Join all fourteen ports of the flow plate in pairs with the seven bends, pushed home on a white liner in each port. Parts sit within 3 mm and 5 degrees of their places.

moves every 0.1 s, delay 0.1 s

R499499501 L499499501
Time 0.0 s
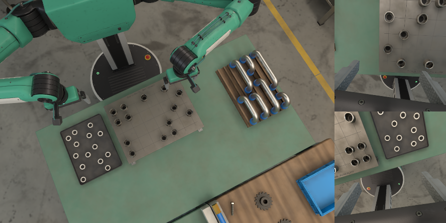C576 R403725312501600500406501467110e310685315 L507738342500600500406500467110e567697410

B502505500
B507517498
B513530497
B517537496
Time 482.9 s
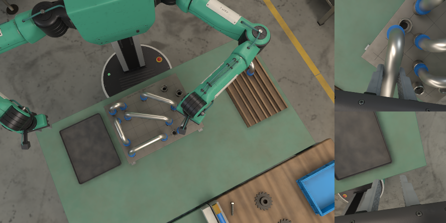C576 R359761296500600501405500470035e286711354 L515761309500600500418500557024e578714378

L490501499
hold
hold
hold
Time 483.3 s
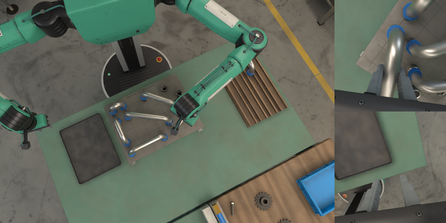C576 R359761296500600501405500470035e286711354 L511762308500600500420500560024e575715374

L501503502
L500508502
L500510502
L500510502
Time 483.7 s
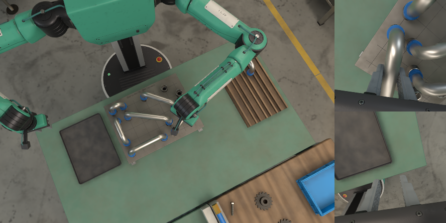C576 R359761296500600501405500470035e286711354 L511764308500600500420500560024e575716374

L501509502
L501508502
L501507501
L500507501
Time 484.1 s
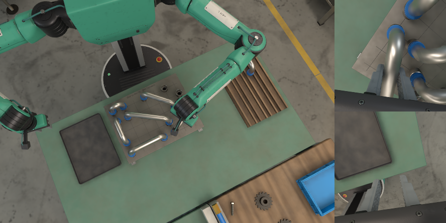C576 R359761296500600501405500470035e286711354 L511769308500600500420500560024e575719375

hold
hold
L501504501501500501500
hold
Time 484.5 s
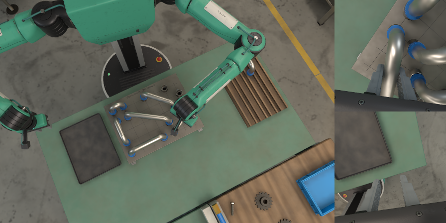C576 R359761296500600500405500470035e286711354 L511769308501600500420501560024e575719375

hold
L500501502
L500500502500500500511
L500499502
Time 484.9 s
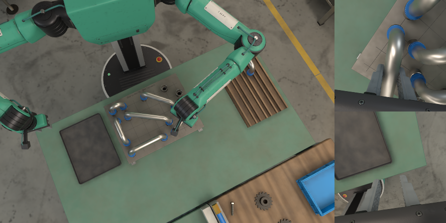C576 R359761296500600501405500470035e286711354 L511769308500600500420500560026e575719375

hold
hold
L501498502
L501492501e500493499
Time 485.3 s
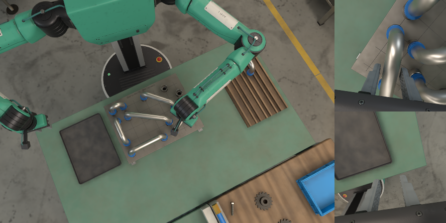C576 R359761296500600500405500470035e286711354 L510769308500600500420500560035e575719375

L501483501
L503472503
L506466507500499500500
L516473515500495500500
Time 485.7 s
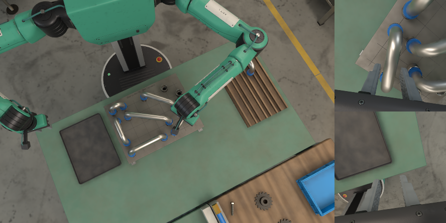C576 R359761296500600501405500470035e286711354 L511760309500600500420500560035e575715375

L526485524500492500507
L534494531500488500500
L538498535500486500500
L539500537500485500500e523497546
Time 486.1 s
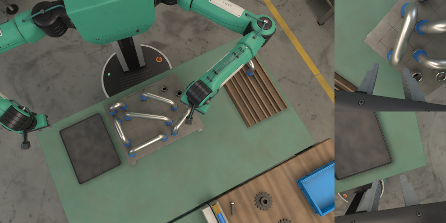C576 R359761296500600501405500470035e286711354 L523755319500600500412500547042e583712386

Re501499497 L539501537501485500500
L539503537501485500500
L539506537500484500500
L539509536500485500500
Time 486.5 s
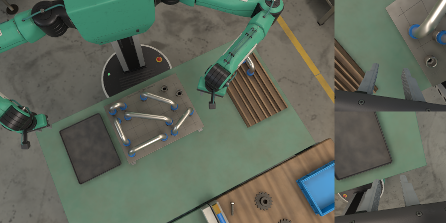C576 R359761296500600501405500470035e286710354 L540756336500600500403500526042e592711408

L539509536500485500500
L538509536501485500500
L538509536501485500500
L538508536500485500500
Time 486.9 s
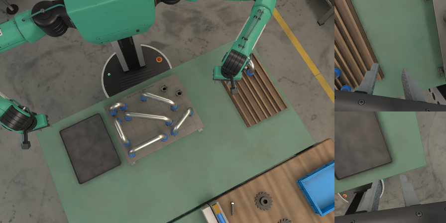C576 R359761296500600501405500470035e286710354 L557760351500600500400500503042e596712432

L538508537500485500500
L538508536500485500500
L539509536500485499500
L539509536500485499500
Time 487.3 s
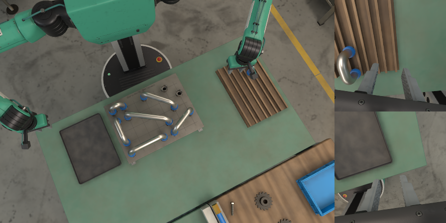C576 R359761296500600500405500470035e286710354 L573764367500600500402499480042e594710455

L538509536501485500500
L536509535500486500500
L533510532500489500500e489496529
L524511523500493499500e492500519
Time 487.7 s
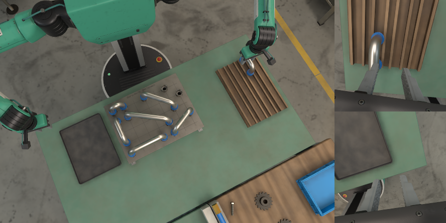C576 R359761296500600500405500470035e286710354 L590769383500600500409499459042e588707473

L514511513500497499500
L506507506
L501501502
L499499501500500500500
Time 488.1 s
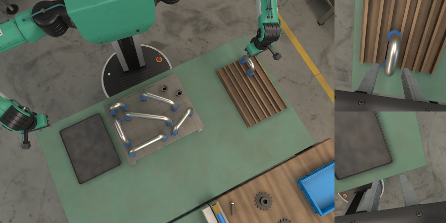C576 R359761296500600501405500470035e286711354 L595773387500600500411500455042e586706479

hold
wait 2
L499499500
L498499500
hold
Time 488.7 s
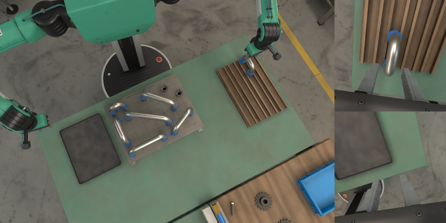C576 R359761296500600500405500470035e286710354 L595773387500600500411500455042e586706479

hold
hold
L500504500
L500510499
L501518497
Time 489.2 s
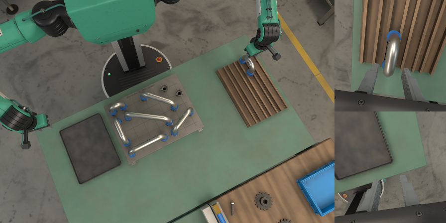C576 R359761296500600500405500470035e286710354 L595773387500600500411500455042e586706479

L502524496500501500500
L501521497
L500513499
L500506500
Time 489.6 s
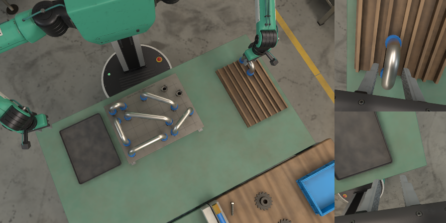C576 R359761296500600501405500470035e286710354 L596782385500600500410500456042e588707475

L500502501
hold
hold
L499499501500500500460
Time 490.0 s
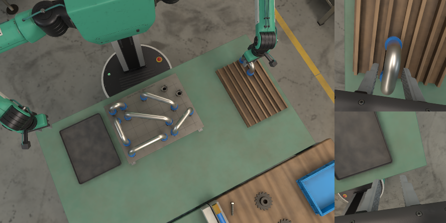C576 R359761296500600500405500470035e286710354 L596784385500600500410500456042e588707475

L499499501500500500460
L500499501500500500465
hold
L499498501
L498491500
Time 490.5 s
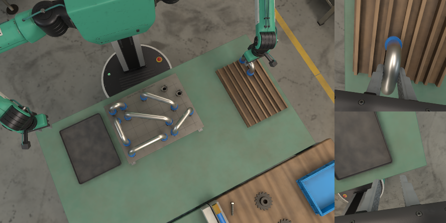C576 R359761296500600500405500470035e286710354 L596784385500600500410500456024e588707475

L496483499500499500500
L485479496500497500500
L472478491499495500500
L461480486500492500500
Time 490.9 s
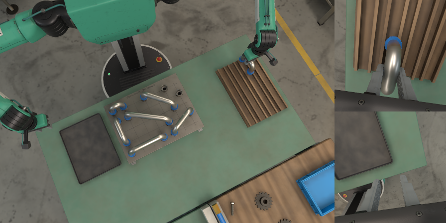C576 R360761296500600500405500470035e286710354 L593779384500600500411500454024e588707475

L453485483500489500500
L450489482500488500500
L450489482500488501500
L449489483500488501500
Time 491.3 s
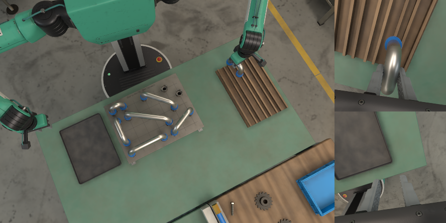C576 R359761296500600501405500470035e286710354 L574772377501600500419500441024e590708468

L449489483500488500500
Re500501499 L449489482500488500500e508505455
L450488482500488501500e507503451
Re500499498 L450488482500488501500e505503446
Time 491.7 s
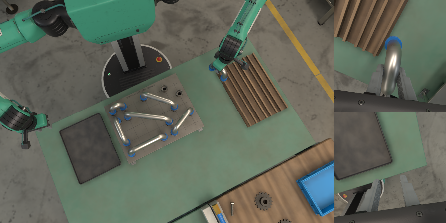C576 R359761296500600500405500470035e286711354 L552768369501600500431501427024e595712451

L450489483500488500500
L450489483500488500500
L449490483500488501500
L449492483500488501500
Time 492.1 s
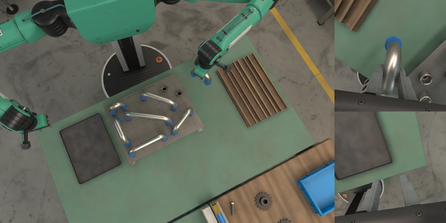C576 R359761296500600500405500470035e286710354 L530764360501600500446501416024e595713426

L450493483499488500500e482501436
L451495483499488500500e478500438
L454497484500490500500e476500443
L466500489500493501500e480502460
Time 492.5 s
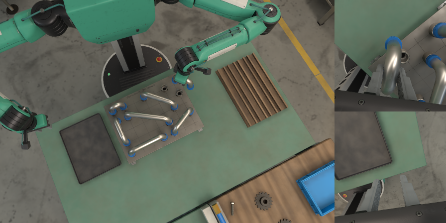C576 R359761296500600501405500470035e286710354 L508761352501600500462500407024e588714398

L479502494e487500477
L491502499e494501490
L498499500500499500500e498502496
Le500501499
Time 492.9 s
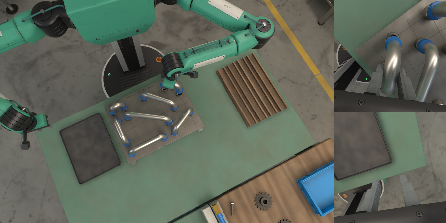C576 R359761296500600501405500470035e286711354 L498762348500600500468500405024e582714385

L501499501
hold
hold
hold
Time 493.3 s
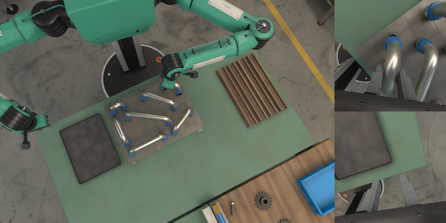C576 R359761296500600501405500470035e286710354 L498762348500600500469500405024e582714385

L502499502
L502499503
hold
hold
hold
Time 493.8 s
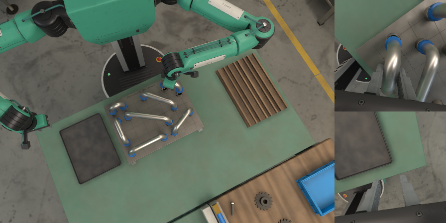C576 R359761296500600501405500470035e286710354 L498762348500600500469500405024e582714385

L501504500
L502509500
L501511501
L501511502
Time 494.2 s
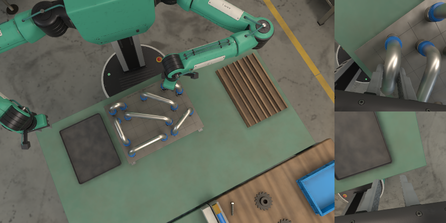C576 R359761296500600501405500470035e286710354 L498765348500600500469500405024e582716386

L500509502
L500508501
L501508501
L501507501
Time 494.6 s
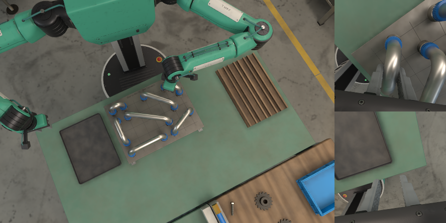C576 R359761296500600501405500470035e286710354 L498769348500600500469500405024e582718386

hold
hold
hold
L501502501500500500509
L501500501500500500510
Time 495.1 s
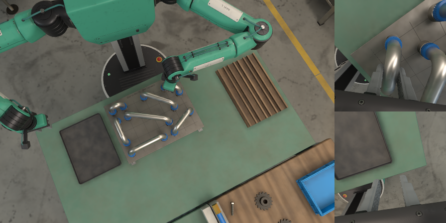C576 R359761296500600500405500470035e286710354 L498770348500600500469500405024e582719386

L501499502
L500496502
L500489502
L501481501
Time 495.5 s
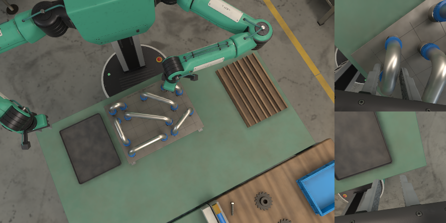C576 R359761296500600501405500470035e286710354 L498769348500600500469500405034e582719386

L504470503
L509463508
L521468519
L532478529
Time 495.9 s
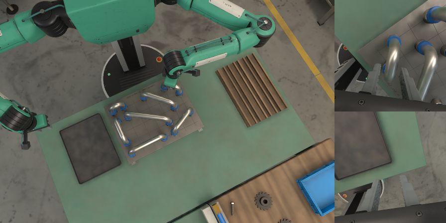C576 R359761296500600501405500470035e286710354 L500757349500600500469500405034e584713388

L539485534e524491557
L539488534e520493560
L530491527e513495550
L519494517
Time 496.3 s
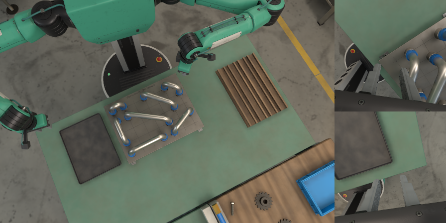C576 R359761296500600501405500470035e286710354 L515750363500600500469500405034e593708411

L509497508
hold
hold
hold
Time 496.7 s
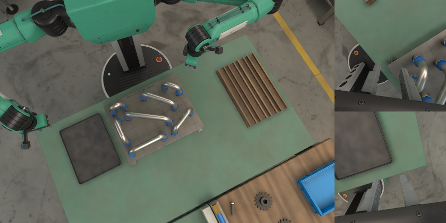C576 R359761296500600501405500470035e286710354 L520748367500600500469500405034e595708420

hold
hold
hold
hold
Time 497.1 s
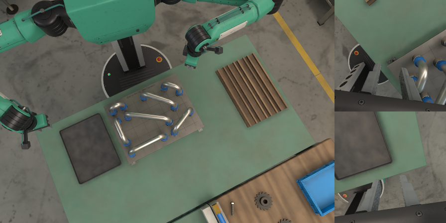C576 R359761296500600500405500470035e286710354 L520748367500600500469500405034e595708420

hold
hold
hold
hold
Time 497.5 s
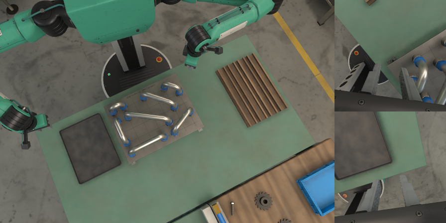C576 R359761296500600501405500470035e286710354 L520748367500600500469500405034e595708420

done
